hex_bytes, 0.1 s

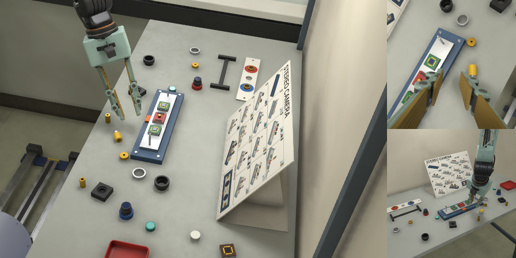R -125 960 1138, 31 91 -28, -94 26 -20, 38. Base. Camera 1851, 5 67 74, 100 -8 0

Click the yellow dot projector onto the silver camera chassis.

82485C8097EC8A2778C87800800800
